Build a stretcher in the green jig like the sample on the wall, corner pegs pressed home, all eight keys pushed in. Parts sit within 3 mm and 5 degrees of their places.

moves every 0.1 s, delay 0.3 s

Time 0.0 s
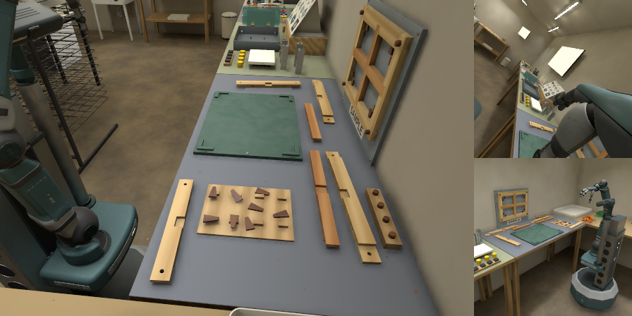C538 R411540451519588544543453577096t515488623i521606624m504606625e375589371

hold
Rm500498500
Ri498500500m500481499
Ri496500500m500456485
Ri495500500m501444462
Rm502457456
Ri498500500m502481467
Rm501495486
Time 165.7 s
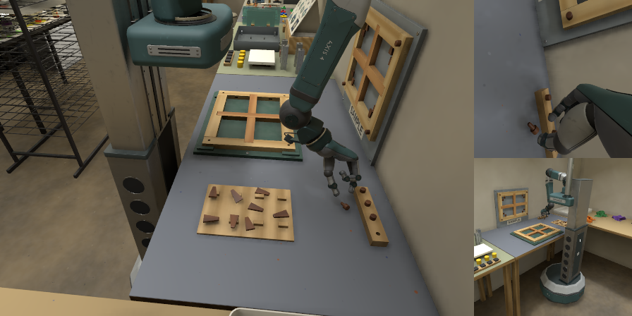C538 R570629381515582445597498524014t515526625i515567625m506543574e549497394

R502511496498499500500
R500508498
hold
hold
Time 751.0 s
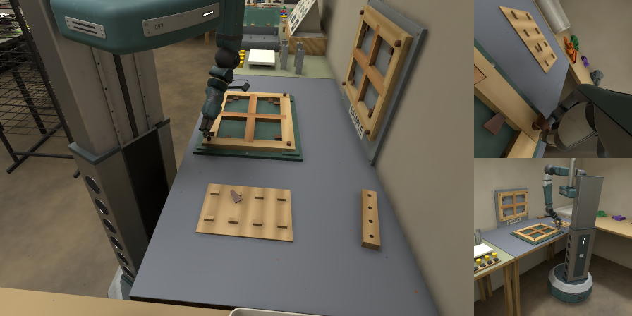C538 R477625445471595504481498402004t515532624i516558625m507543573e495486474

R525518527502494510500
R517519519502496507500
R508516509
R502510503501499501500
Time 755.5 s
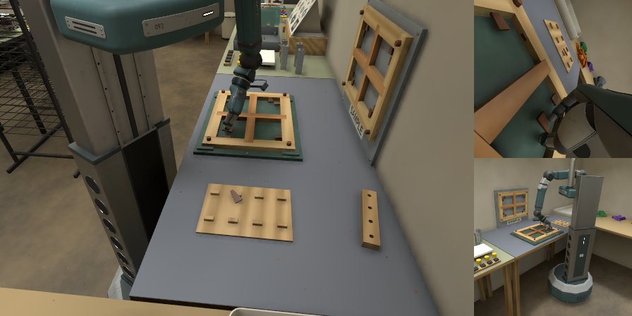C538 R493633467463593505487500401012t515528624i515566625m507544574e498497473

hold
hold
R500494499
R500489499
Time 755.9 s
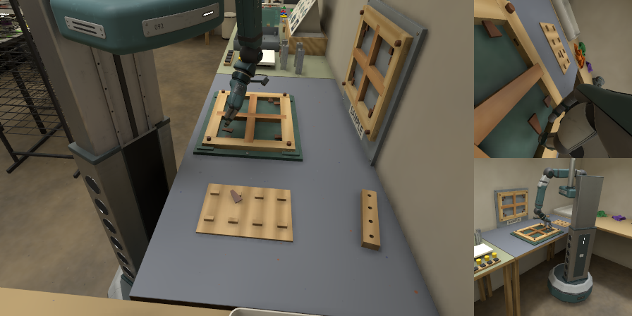C538 R493629467463593505487500401012t515528624i515566625m507544574e499494473

R500491500
hold
hold
hold
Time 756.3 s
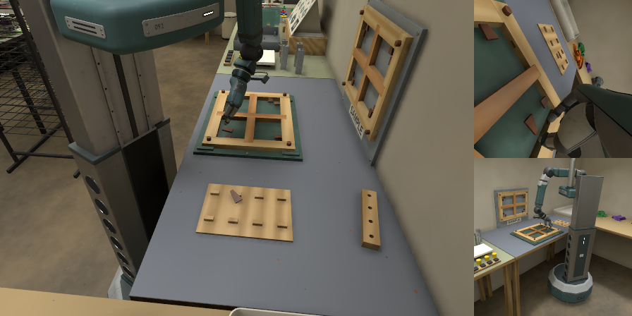C538 R493626467463593505487500401012t515528624i515566625m507544574e499491473

Rt500498501i500503501
Rt500490502i499512502
Rt500477502i499526502
Rt500467499i500533499
Rt501470497i501527496
hold
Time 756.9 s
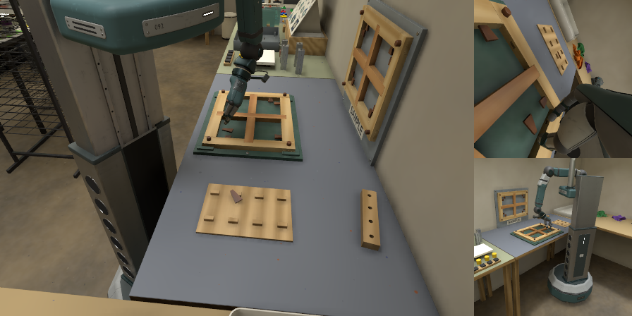C538 R493626467462593505487500401021t515522626i515573627m507544574e499491473

Rt500491498
hold
Ri500501500
hold
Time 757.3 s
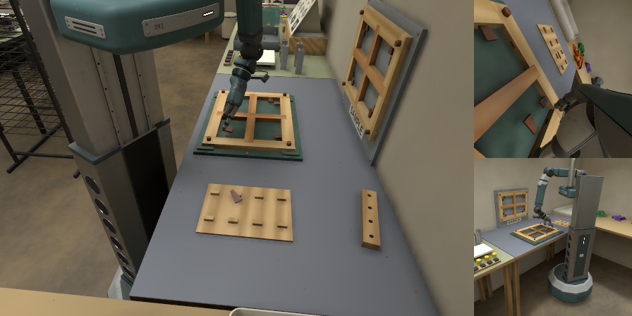C538 R493626467462593505487500401069t516490624i515604624m507544574e499491473

R499502499t500506501i500488502
R498510498500498502500t500511501i500483499
R497518498501496504500t500514501i500486499
R497519498501496504500t500512497i500488488
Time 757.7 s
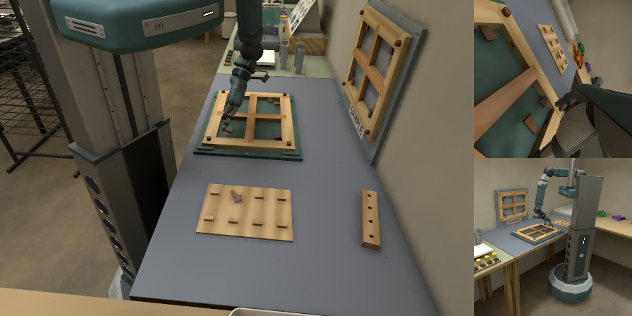C538 R492626467462593505487500401069t515489623i515603624m507544574e498491473

R497516498501497503500t500511491i501488484
Rt501513483i501489486
R499503499500500500500t501510485i501490492
R500500500t501511490i501491498
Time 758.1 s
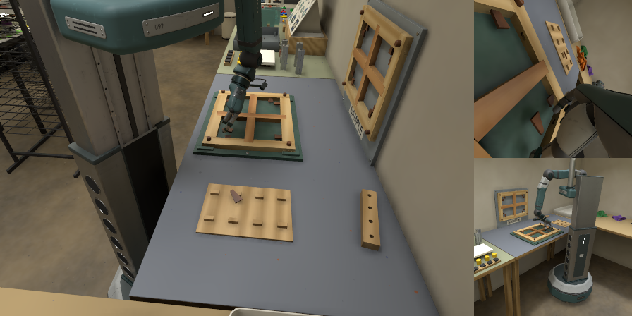C538 R491633466457590503492500400041t515506622i516581615m507544574e498499473

Rt500511496i500495500
Rt500505500i500499500
Rt500506498i501492497m500500499
Rt500501500i500498500m499500500
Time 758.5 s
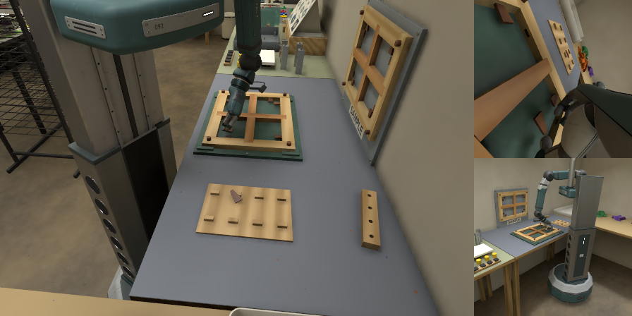C538 R491634466457590503492500400022t517520607i517570608m507544574e498500473

hold
Rt500502499i500498500
Rt501512496i502488495m500500497
R500501500t501501500i500501500m500500501
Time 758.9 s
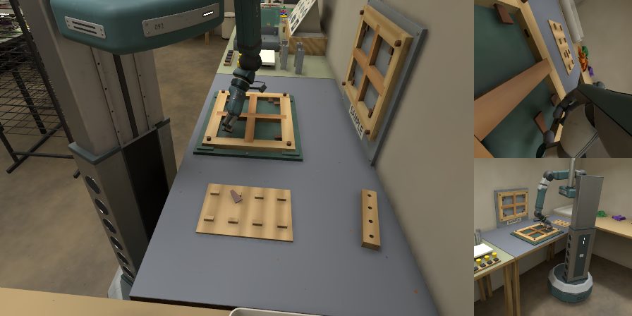C538 R491634466457590503492500400016t517524606i517567607m506543574e498500473

R500505500
R500509500m500500502
R500511500
R500510499
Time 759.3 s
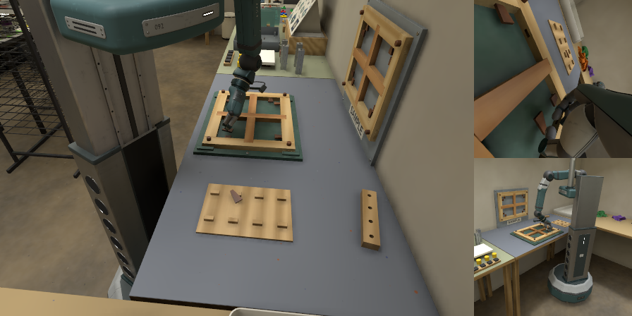C538 R491634466457590503492500400009t517530605i518563606m506543573e498500473

R500505500
hold
R500500500
hold
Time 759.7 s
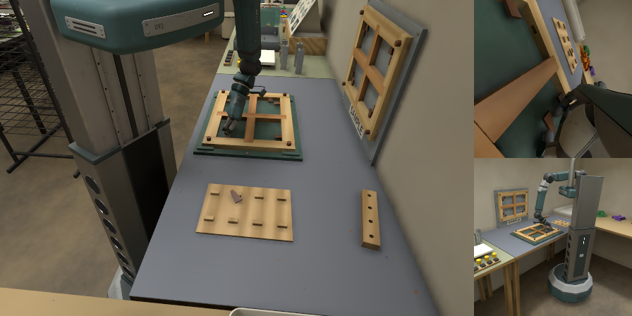C538 R491639466457590503492500400015t518526606i517568607m506543574e498504473

Rt500505500i500495500
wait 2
Ri501495500
Rt500501500i501495500
Rt500502500
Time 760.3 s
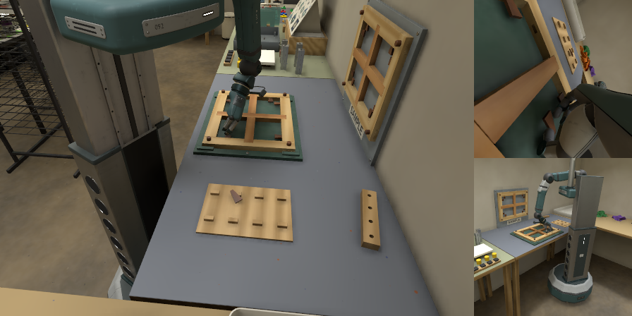C538 R491639466457590503492500400010t518529606i518565607m506543574e498504473

Rt500503500i500495500
Rt500503500i500495500
Rt500499500i500499500
Rt500501498i500498498m500500499
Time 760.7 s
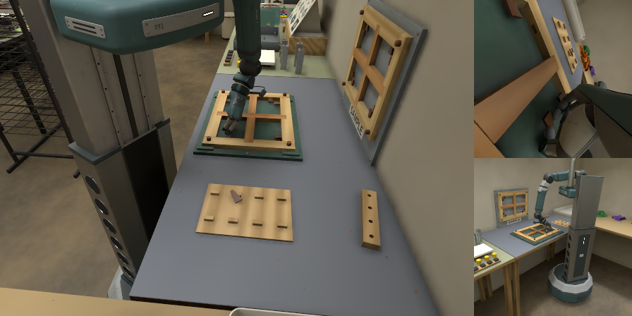C538 R491638466457590503492500400005t518531606i518560607m506543574e498504473

Rt500502498m500500497
Rt501504499i501497499
Rm500500497
Rt501503499i501496499m500500497
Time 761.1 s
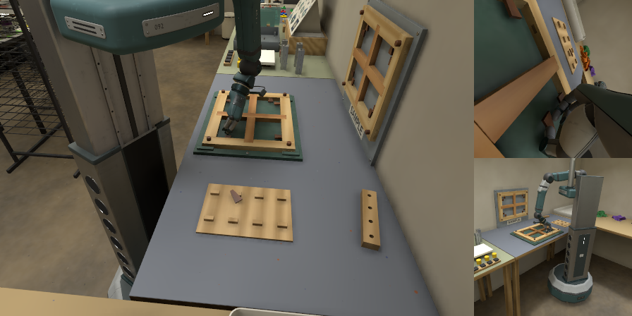C538 R491638466457590503492500400004t517532606i518559607m506543573e498504473

R500500500t501504498i501495498m500500497
R500496500t501505498m500500497
R500490499
R500483499t500504498m500500497
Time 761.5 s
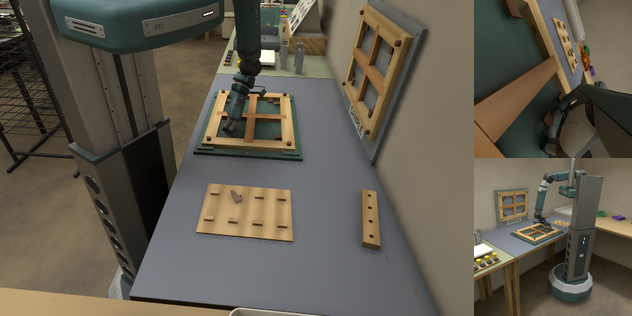C538 R491638466457590503492500400003t518533606i519559607m506543570e498504473

R500482500t500502499i500497499
R500489500m500501498
Rm500501500
hold
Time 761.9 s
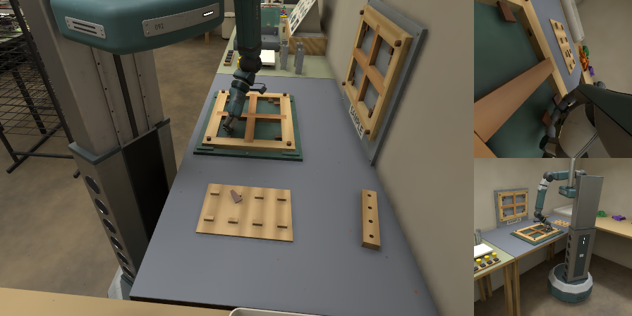C538 R491633466457590504492500400002t518533606i519558608m506543566e499498473

Rm500500501
R499500498
R496501491498501500500
R494501484497502501500
